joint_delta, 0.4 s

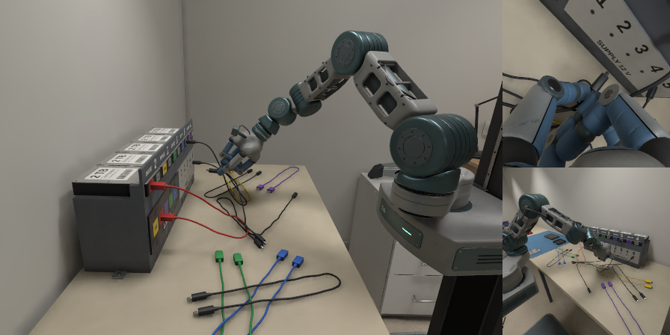R joints -44 109 45 89 -39 17 50, 581 -267 100, 69 -5 -73, -7 -100 0, 0, tips 0 -6 155, -23 0 95, 0 13 155, 16 0 125. Torso joints 580. Base. Camera 574 665 434, -9 -94 -33, -100 8 3

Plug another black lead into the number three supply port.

R560397543422514508548499t500511492i499500503m500490495r504500495 B500500500
